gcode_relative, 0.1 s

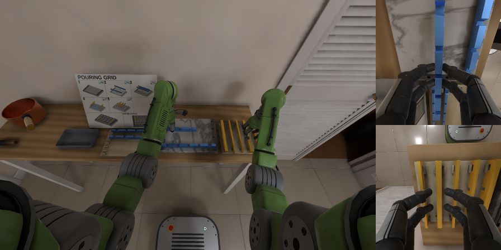R 529 -324 68, 1 -1 -100, 0 100 -1, 22, tips 18 -19 146, 18 19 146, -18 19 146, -18 -19 147. L 562 101 74, 0 4 -100, -100 0 0, 7, tips 18 12 145, 18 -11 146, -18 -11 146, -18 12 145. Base. Camera 108 0 713, 60 1 -80, 1 -100 0

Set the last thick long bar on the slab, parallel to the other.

T1 G91 G1 X-0.1 Y-0.4 Z-0.1 A0.0 B0.0 C0.0 S22.2
T2 G91 G1 X12.8 Y-19.0 Z0.3 A0.0 B0.0 C0.0 S0.0
